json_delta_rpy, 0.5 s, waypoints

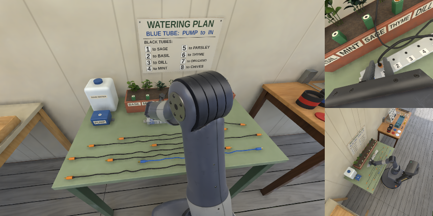R 600 110 68, 69 -15 -71, -22 -98 -1, 25. Base. Head -6 41. Camera 25 146 609, 75 -7 -66, -10 -100 0

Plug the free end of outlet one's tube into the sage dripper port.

{"arm": {"position": {"x": -17.6, "y": 3.9, "z": 18.0}, "rotation": {"roll": -0.7, "pitch": 0.1, "yaw": 0.0}}, "base": {"forward": 0.1, "left": 0.0, "turn_left": 0.0}}
